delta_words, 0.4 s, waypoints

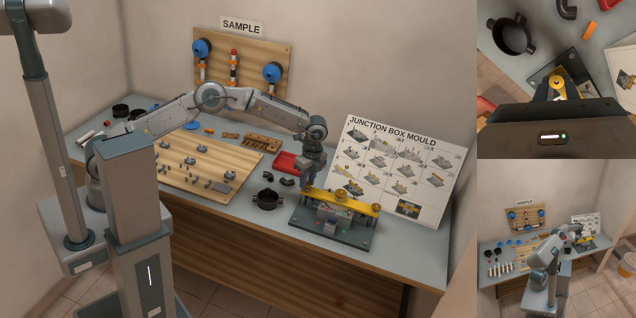R 276 905 1128, 0 100 -1, 82 0 57, 30. Base. Camera 1868, 2 58 81, 100 -4 0

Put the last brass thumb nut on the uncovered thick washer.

R down 2 cw 52 close 8
